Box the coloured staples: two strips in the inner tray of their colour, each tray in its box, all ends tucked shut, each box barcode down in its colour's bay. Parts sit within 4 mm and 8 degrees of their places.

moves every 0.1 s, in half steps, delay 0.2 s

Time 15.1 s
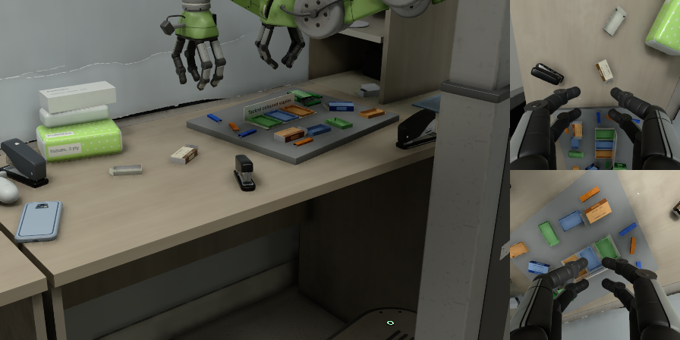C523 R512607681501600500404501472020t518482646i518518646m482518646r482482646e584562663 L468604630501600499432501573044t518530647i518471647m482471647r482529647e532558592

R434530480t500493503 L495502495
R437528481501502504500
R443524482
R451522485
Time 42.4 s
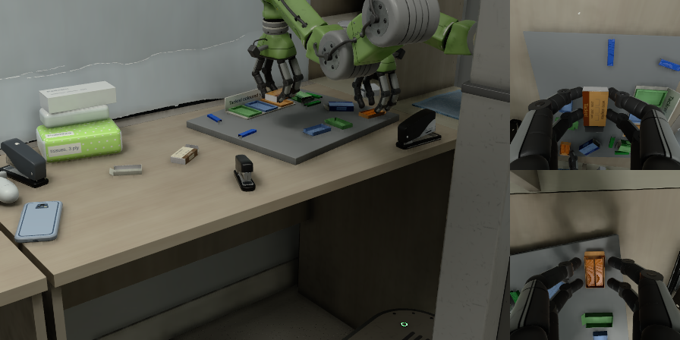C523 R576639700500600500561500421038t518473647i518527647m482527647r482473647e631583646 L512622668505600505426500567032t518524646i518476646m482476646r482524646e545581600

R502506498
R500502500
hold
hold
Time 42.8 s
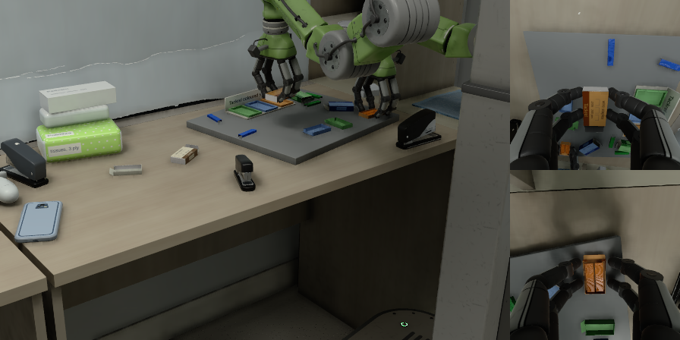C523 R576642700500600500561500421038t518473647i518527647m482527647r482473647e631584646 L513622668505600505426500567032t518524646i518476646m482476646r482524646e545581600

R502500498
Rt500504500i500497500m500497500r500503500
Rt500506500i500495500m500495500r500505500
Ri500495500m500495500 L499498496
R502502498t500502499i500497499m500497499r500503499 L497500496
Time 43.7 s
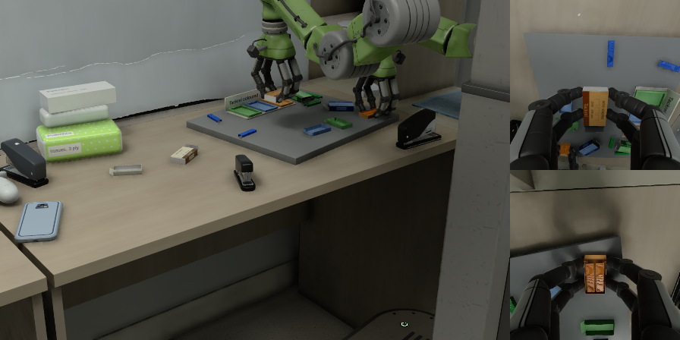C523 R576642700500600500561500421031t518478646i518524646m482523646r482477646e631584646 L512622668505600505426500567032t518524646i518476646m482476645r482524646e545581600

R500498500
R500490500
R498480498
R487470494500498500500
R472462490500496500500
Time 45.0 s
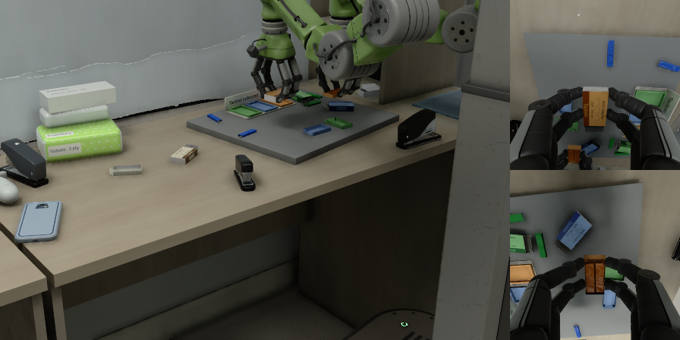C523 R549626692500600499569499428027t518479646i518522646m482521646r482478646e618580657 L512622668505600505426500567032t518524646i518476646m482476645r482524646e545581600

R432472480498492502500
R443476484500494502500
R462482488500496502500
R478488491
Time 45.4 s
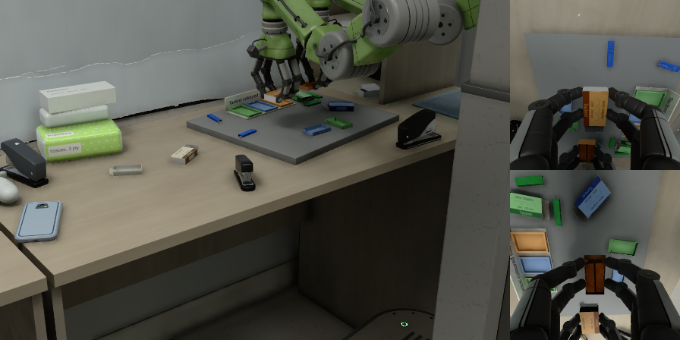C523 R534620688500600498573499432027t518479646i518522646m482521646r482478646e605577662 L512622668505600505426500567032t518524646i518476646m482476645r482524646e545581600

R491494495
hold
R500498500500498502500
hold
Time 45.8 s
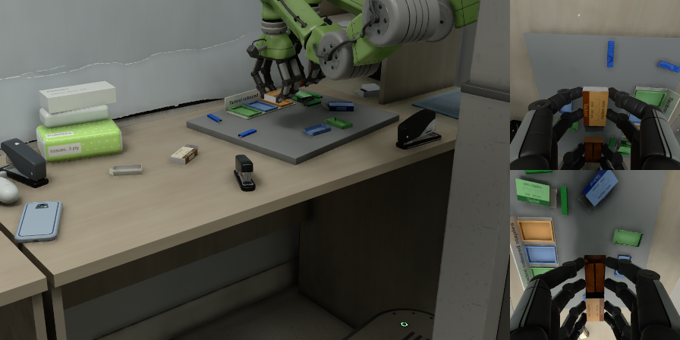C523 R529618686499600499574500433027t518479646i518522646m482521646r482478646e600575663 L512622668505600505426500567032t518524646i518476646m482476645r482524646e546581600

hold
Lm500512497
hold
hold
R500498498
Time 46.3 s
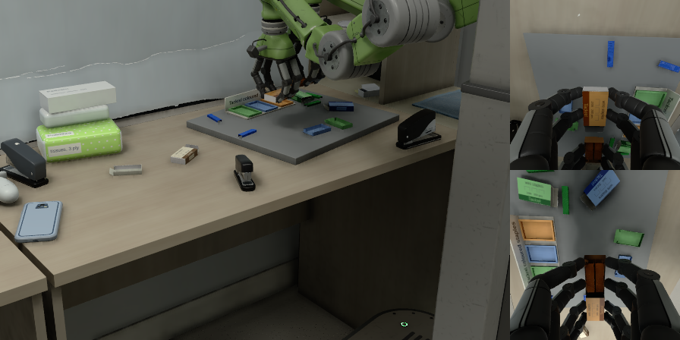C523 R529618687499600499575500434027t518479646i518522646m482521646r482478646e600576663 L512622668505600505426500567032t518524646i518476646m482476646r482524646e545581600

R499498496498500498500
R495500491
R490500487
R490502485
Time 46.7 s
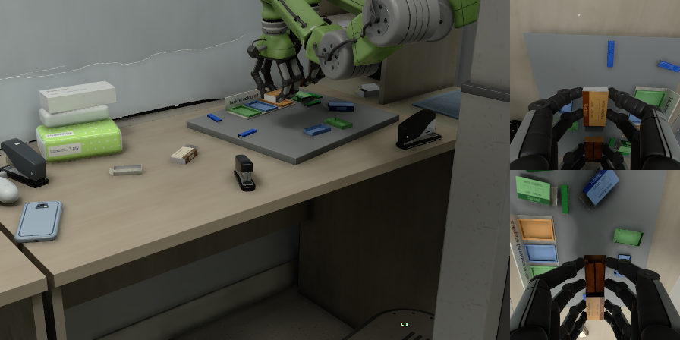C523 R529618686499600498575499434027t518479646i518522646m482521646r482478646e600575663 L512622668505600505426500567032t518524646i518476646m482476646r482524646e545581600

R492504489
R497504494
R502506500
R504508501
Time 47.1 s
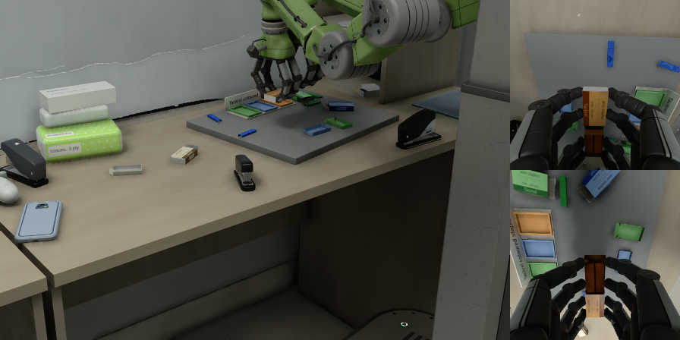C523 R526618684500600498575499433027t518479646i518522646m482521646r482478646e598575663 L512622668505600505426500567032t518524646i518476646m482476646r482524646e545581600

R505508503
R504506501
R504504501
R504506499
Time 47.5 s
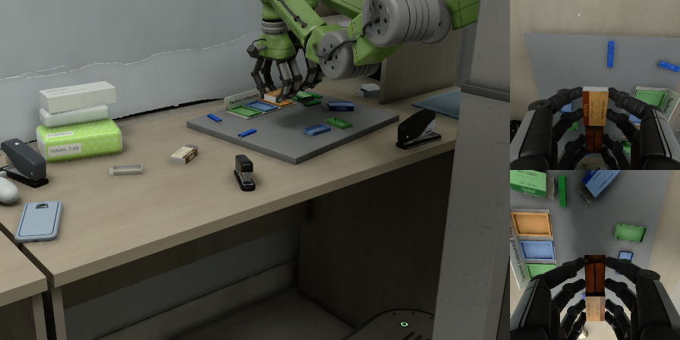C523 R527620684499600498575499434027t518479646i518522646m482521646r482478646e598576663 L512622668505600505426500567032t518524646i518476646m482476646r482524646e545581600

R502506500
R497504496
R495500493
R492500489498500502500
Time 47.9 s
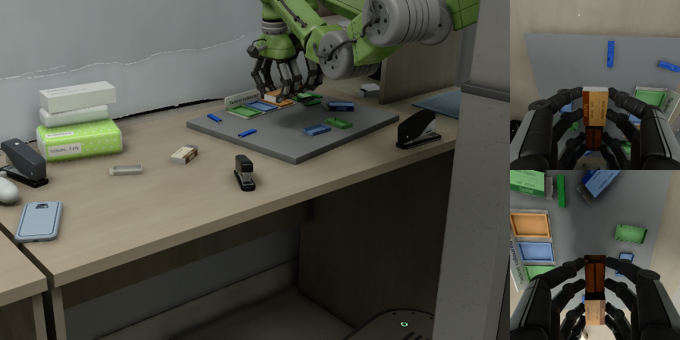C523 R527622685499600498575499434027t518479646i518522646m482521646r482478646e599577663 L512622668505600505426500567032t518524646i518476646m482476646r482524646e545581600

R492500487496500503500
R492502487497500505500
R492502487497500505500
R490500487497500505500
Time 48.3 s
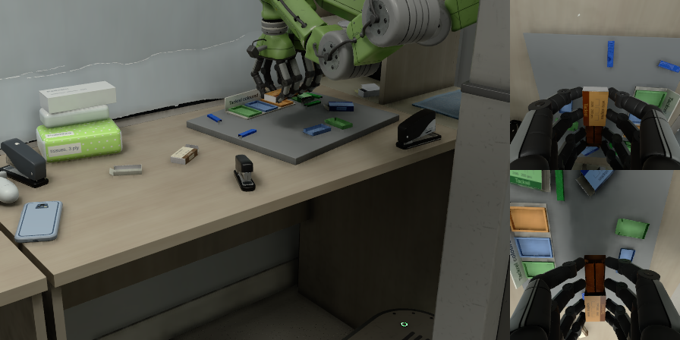C523 R525622682498600496575499433027t518479646i518522646m482521646r482478646e598578662 L512622668505600505426500567032t518524646i518476646m482476646r482524646e545581600

R490500489496500503500
R495500493
hold
Lr500486495
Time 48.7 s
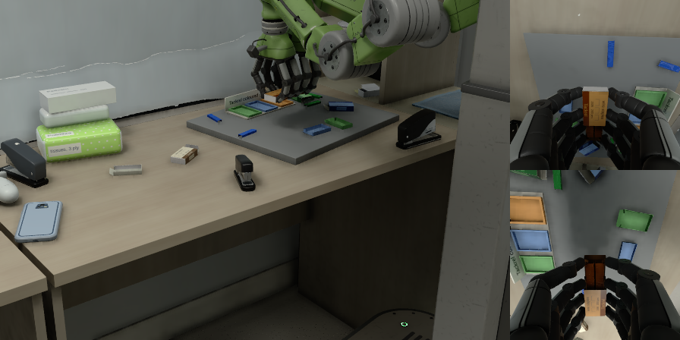C523 R523622680496600494575499433027t518479646i518522646m482521646r482478646e597579662 L512622668505600505426500567032t518524646i518476646m482476646r482524646e545581600

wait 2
Rt500505499i500492498m500492498r500508498
Rt500502499i500497499m500497499r500503499
Rt500499500i500501500m500501500r500499500
Rt500499500i500501500m500501500r500499500
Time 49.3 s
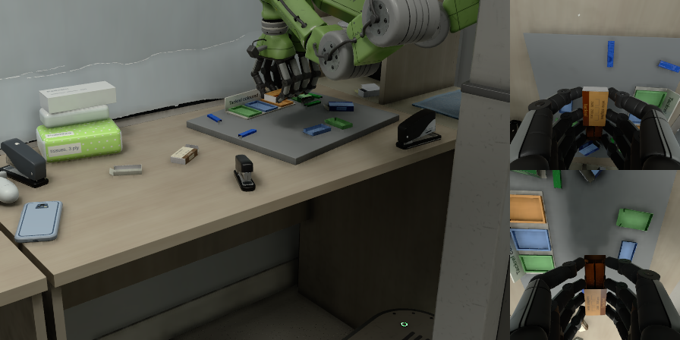C523 R523622680496600494575499433028t518479646i518522646m482521646r482478646e597579662 L512622668505600505426500567032t518524646i518476646m482476646r482523646e545581600

Rt500498500i500502500m500502500r500498500
Rt500498500i500502500m500502500r500498500
Rt500497500i500502500m500503500r500498500
hold
Rt500498500i500502500m500502500r500498500
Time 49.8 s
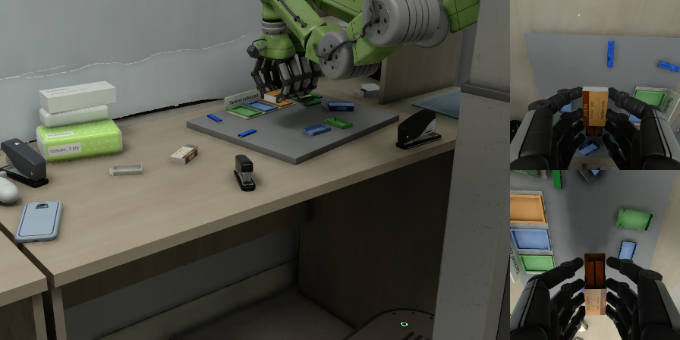C523 R523622680496600494575499434034t518476646i518525646m482524646r482475646e597579662 L512622668505600505426500567032t518524646i518476646m482476646r482523646e545581600

hold
R502496500t500499500m500501500
R504492501498500502500
R509490505497500505500
R516490514493502507500
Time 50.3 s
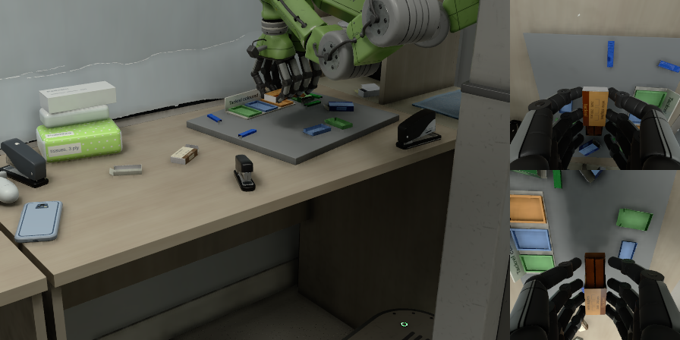C523 R523622680496600493575499434038t518473646i518527646m482527646r482473646e597579662 L512622668505600505426500567032t518524646i518476646m482476646r482523646e545581600

R526494524489502510500
R533498533486502512500
R535502533484502515500
R528502526488502512500
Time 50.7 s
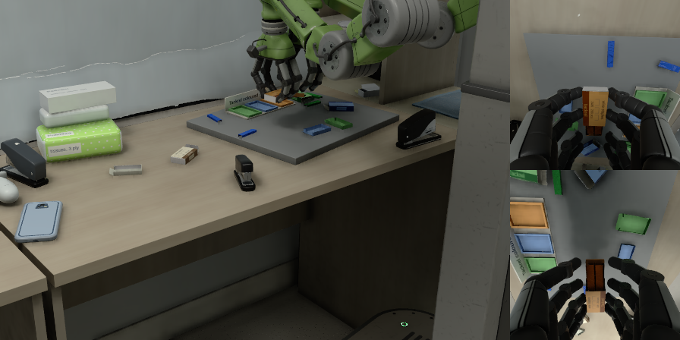C523 R527620684490599487574499433039t518473646i518527646m482527646r482473646e601579663 L512622668505600505426500567032t518524646i518476646m482476646r482523646e545581600

R517500518493500507500
R507500507496500503500
hold
hold
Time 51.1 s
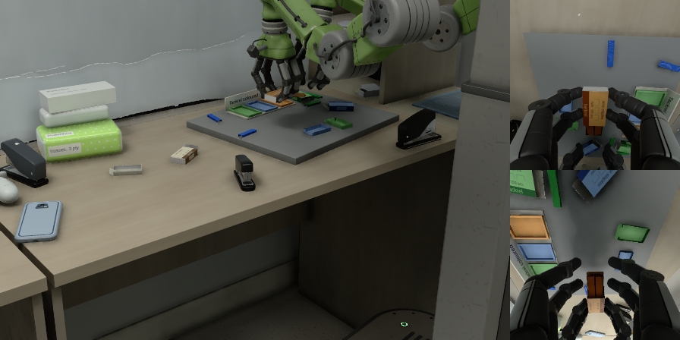C523 R531621689482596480574499432039t518473646i518527646m482527646r482473646e606581664 L512622668505600505426500567032t518524646i518476646m482476646r482523646e545581600

hold
R509502507497500505500t500502500i500498500m500498500r500502500
R516506514495500507500t500504500i500496500m500496500r500504500
R514510514495500505500t500504500i500496500
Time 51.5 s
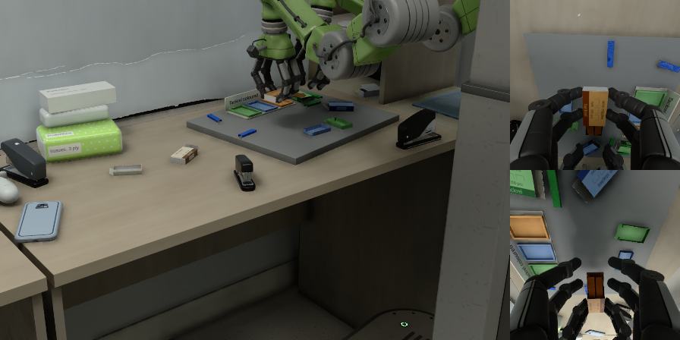C523 R531621689482596479574499432038t518473646i518527646m482527646r482473646e606581664 L512622668505600505426500567032t518524646i518476646m482476646r482523646e545581600

R509512509t500504500i500496500m500496500r500504500
R507514503t500504500i500496500m500496500r500504500
R504516501t500504500i500496500m500496500r500504500
R502514500t500504500i500496500m500496500r500504500
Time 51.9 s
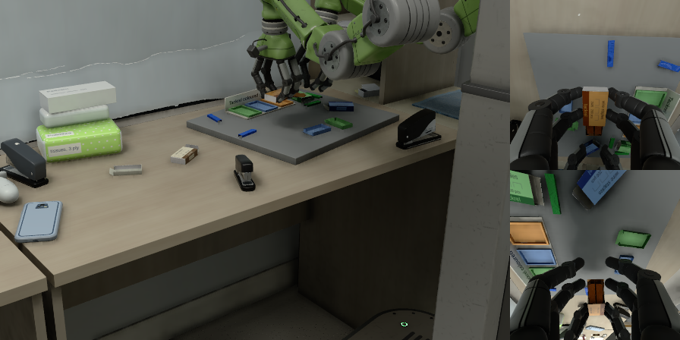C523 R534623692479595476574499432029t518478646i518523646m482522646r482477646e608583664 L512622668505600505426500567032t518524646i518476646m482476646r482523646e545581600

R502512500t500504500i500496500m500496500r500504500
R502510498t500504500i500496500m500496500r500504500
R500508498t500504500i500496500m500496500r500504500
Rt500504500i500496500m500496500r500504500
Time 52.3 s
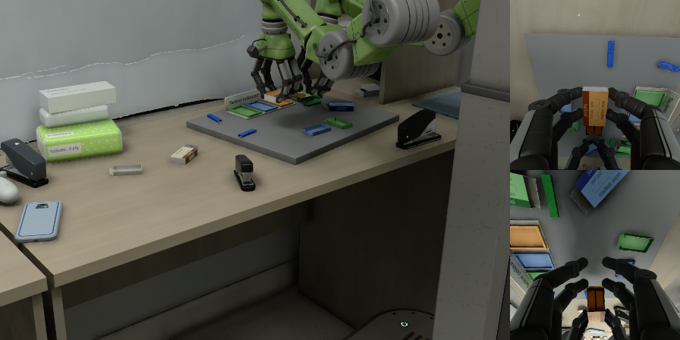C523 R534626692479595476574499432019t518483646i518518646m482518646r482482646e609584664 L512622668505600505426500567032t518524646i518476646m482476646r482523646e545581600

R497500494t500504500i500496500m500496500r500504500
R494498489t500504500i500496500m500496500r500504500
R492498487i500496500m500496500r500504500
R492498487t500502499i500496499m500497499r500503499
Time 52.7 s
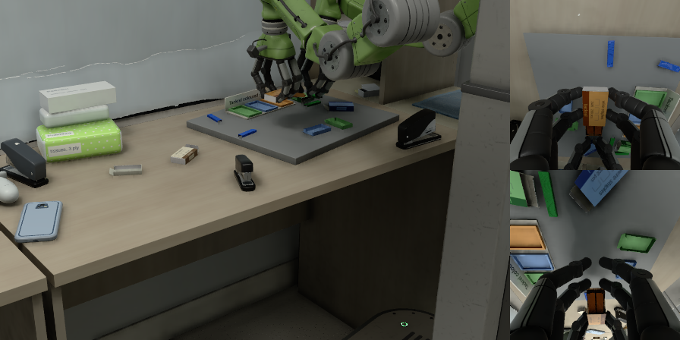C523 R533627691479595476574499432009t518489646i518513646m482513646r482487646e609584664 L512622668505600505426500567032t518524646i518476646m482476646r482523646e545581600

R492498489t500505498i500492497m500492497r500508497
R495496491t500499500i500499500m500499500r500501500
R495494493t500502500i500497499m500497499r500503499
R493490491t500505498i500493497m500493497r500507497
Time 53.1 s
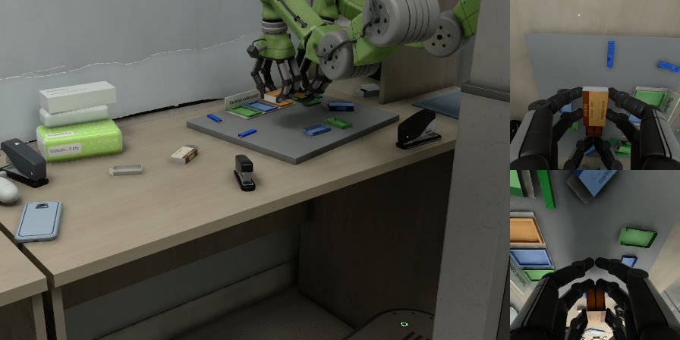C523 R531627689479595476574499432000t518493645i518507645m482507645r482493645e608584664 L512622668505600505426500567032t518524646i518476646m482476646r482523646e545581600

R490490487t500507497i500490496m500490496r500510496
R487488484t500497501i500503502m500503502r500497502
R487486482
R485486482
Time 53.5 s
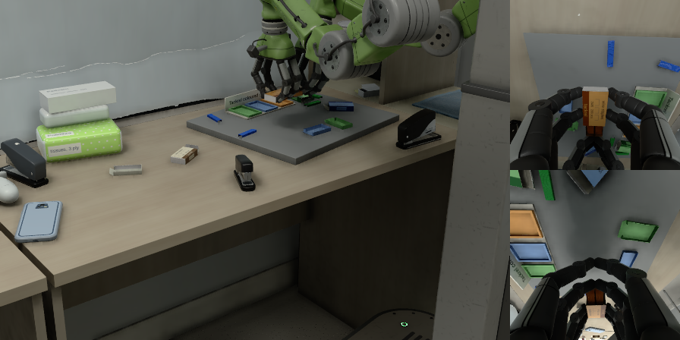C523 R529625687479595476574499432000t518493645i518506645m482506645r482494645e607584664 L512622668505600505426500567032t518524646i518476646m482476646r482523646e545581600

R485488482
R485492482
R487496482
R490500485
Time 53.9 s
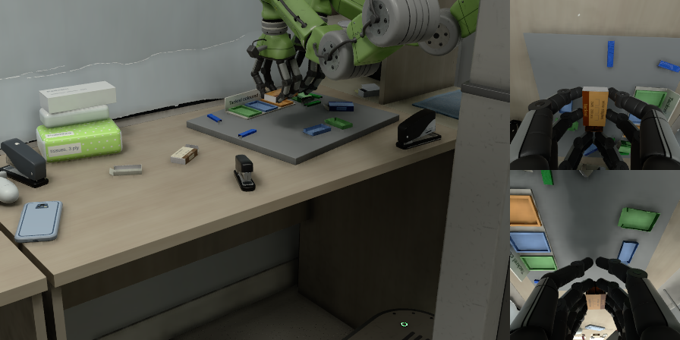C523 R526623683479595476574499432003t518490646i518509647m482509647r482491646e606584664 L512622668505600505426500567032t518524646i518476646m482476646r482523646e545581600

R492500489
R495500493
R497500494
hold
